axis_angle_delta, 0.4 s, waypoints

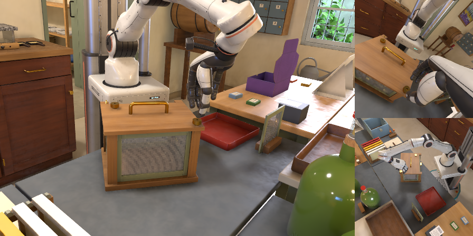R 610 45 983, -2 0 -100, -97 24 1, 40, tips 21 36 177, 30 97 178, 5 97 178, -18 98 173, -39 101 155. Base. Camera 1295 -445 1282, -79 48 -38, 49 87 8

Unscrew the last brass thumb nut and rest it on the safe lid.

position: 0.6 -0.5 -4.2; rotation: 0.83 -0.37 -0.41 1.5; gripper: 4.0; thumb: 0.0 0.0 0.0; index: 0.0 -0.1 0.0; little: 0.0 0.0 0.0
base: 0.0 0.0 0.0
